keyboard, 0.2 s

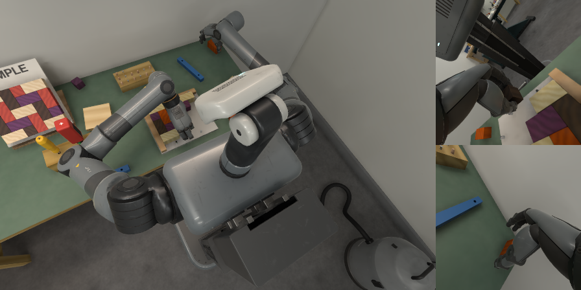R 49 816 897, 7 99 14, -80 -3 59, 81, tips 17 -2 124, 28 95 125, 6 95 125, -13 40 66. L -51 812 411, 23 97 8, -49 4 87, 31, tips 17 -24 123, 26 -72 125, 6 -71 124, -14 -43 56. Base. Camera 905, 9 91 40, 99 -10 0

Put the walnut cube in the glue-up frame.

R> d14 f9 w41 i2 e6 l1 x1 L> x15
